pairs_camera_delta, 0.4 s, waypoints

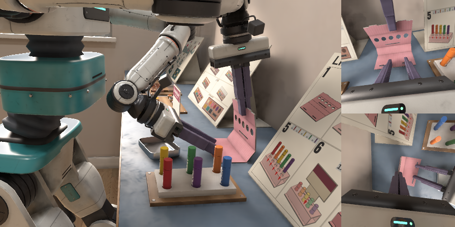R 183 -10 684, 18 93 31, -98 21 -5, 2. L 107 82 701, 84 47 26, 13 29 -95, 45. Base. Camera 293, 4 -96 -29

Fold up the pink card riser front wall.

R: position x=+33 y=+25 z=+11 rotation rx=+1.4 ry=+4.1 rz=-13.7 grip=-2 | L: position x=-2 y=+9 z=+3 rotation rx=-0.4 ry=-0.5 rz=+1.6 grip=-1 | base forward=-1 left=+0 turn_left=+0.0
